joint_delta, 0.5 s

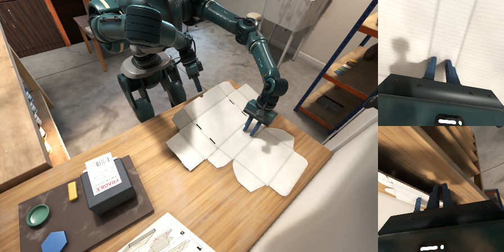R joints 112 5 -115 131 64 -71 81, 329 16 62, 48 10 -87, -70 64 -32, 9. L joints 87 6 -102 41 -70 70 -55, 616 33 17, 2 -26 -97, -100 -5 -1, 23. Torso joints 374. Base. Camera 763 -486 610, -43 45 -78, 67 74 5

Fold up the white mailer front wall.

R450470496524422412765491 L489494497491500498494501 B500500500
